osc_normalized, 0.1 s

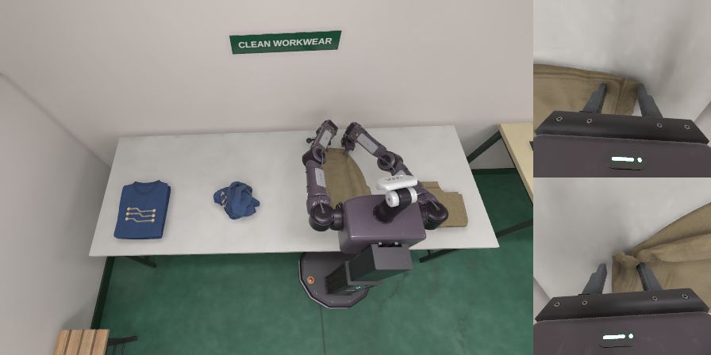R 646 -23 24, 0 9 -100, -100 -1 0, 52. L 645 111 21, 0 -12 -99, 100 0 0, 52. Base. Camera -283 409 1554, 44 4 -90, -1 -100 -4

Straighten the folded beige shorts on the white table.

[-0.006, 0.000, 0.054, 0.000, 0.000, 0.000, 0.05, -0.005, 0.000, 0.052, 0.000, 0.000, 0.000, 0.06, 0.000, 0.000, 0.000]
